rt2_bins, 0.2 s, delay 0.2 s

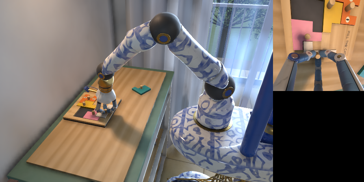R 547 4 47, 17 -19 -97, -47 -88 9, 12, tips 0 -17 145, 12 5 145, -11 5 144. Base. Camera 162 789 729, 23 -80 -56, -96 -27 -2

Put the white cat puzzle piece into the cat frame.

0 128 127 139 128 128 128 222 128 127 128 130 129 128 127 129 128 128 128 128
